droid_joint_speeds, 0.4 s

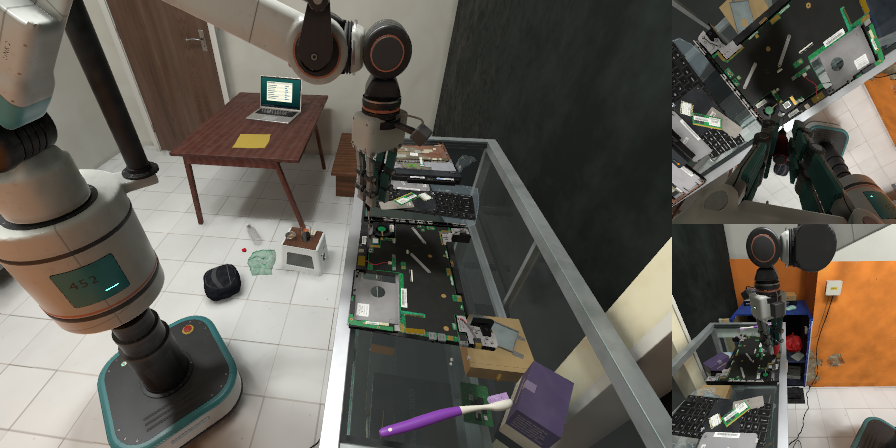R joints -47 42 113 0 90 -129, 532 539 1114, 0 -1 -100, -6 -100 1, 20. Torso joints 206. Camera 910 151 1462, -62 48 -63, 61 79 0

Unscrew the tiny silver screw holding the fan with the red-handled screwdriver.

[0.00, -0.01, -0.01, 0.00, 0.00, 2.00, 1.00, 0.000]
